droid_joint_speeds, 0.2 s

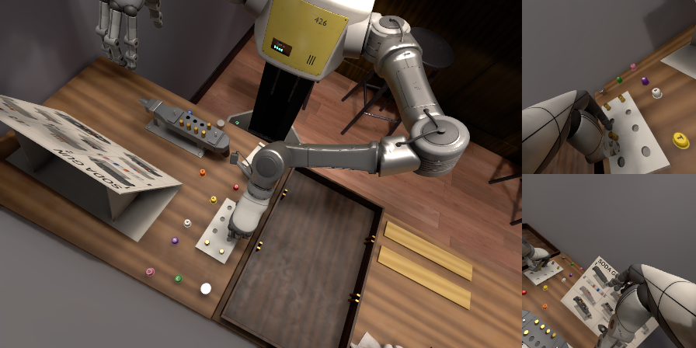R joints 90 81 -42 109 -91 98 -130, 514 -258 374, 0 0 -100, 100 0 0, 104, tips 9 -10 133, 25 112 135, 7 113 135, -11 113 131. L joints 92 43 -101 109 50 -64 101, 685 46 44, 0 0 -100, -100 0 0, 12, tips 15 -31 134, 16 -70 135, 7 -47 80, -11 -43 71. Torso joints 653. Base. Camera 882 40 766, -46 1 -89, -34 92 19

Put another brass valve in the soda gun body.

[0.00, 0.00, 0.00, 0.00, 0.00, 0.00, 0.00, 0.00, 0.000, 0.000, 0.000, 0.000, 0.000, 0.000, 0.000, 0.000, 0.000, 0.000, 0.000, 0.000, 0.00, 0.00, 0.00, 0.00, 0.00, 0.00, 0.00, 0.95, 0.004, -0.025, 0.000, 0.003, 0.025, 0.000, 0.000, 0.000, 0.000, 0.000, 0.000, 0.000, 0.000, 0.000, 0.000, 0.00]
